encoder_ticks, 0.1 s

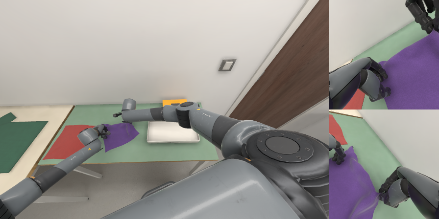R joints 57 12 -77 56 44 -53 64, 629 46 57, -24 6 -97, 97 9 -24, 0, tips 17 35 123, 24 50 125, 6 46 124, -14 43 56. L joints 32 48 -68 80 14 -38 73, 606 235 16, 1 0 -100, -100 -2 -1, 24, tips 17 -26 123, 25 -67 124, 6 -67 124, -13 -40 66. Torso joints 770. Base. Camera 119 -29 739, 59 -23 -77, -36 -93 0
2699,2188,1168,2685,2551,1448,2772,0,17,35,123,24,50,125,6,46,124,-14,43,56,2409,2590,1274,2961,2212,1619,2875,24,17,-26,123,25,-67,124,6,-67,124,-13,-40,66,770,0,0,2048

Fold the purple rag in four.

2701,2184,1168,2677,2555,1450,2767,0,21,64,110,23,33,117,6,34,116,-13,43,56,2410,2584,1270,2950,2214,1621,2872,25,17,-26,123,25,-67,125,6,-67,124,-13,-40,66,769,0,0,2048
